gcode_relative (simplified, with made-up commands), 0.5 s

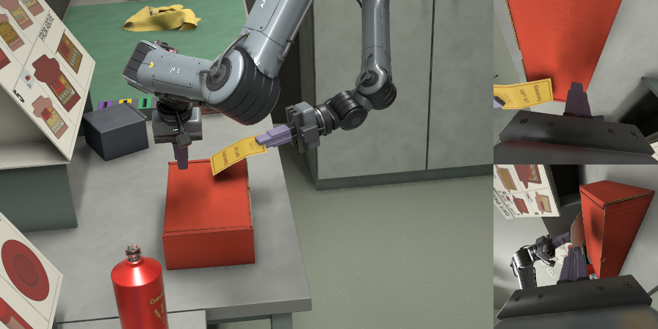R 188 -5 147, 90 41 -12, -13 -2 -99, 0. L 351 88 159, 2 -26 -97, 100 8 0, 0. Base. Camera 109 1569 954, 7 -88 -48, -100 -4 -7

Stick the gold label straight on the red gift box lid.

T1 G91 G1 X59.3 Y80.9 Z-0.1 A-0.5 B4.0 C-4.4 S0.0
T2 G91 G1 X0.0 Y0.0 Z0.0 A0.0 B0.0 C0.0 S0.5
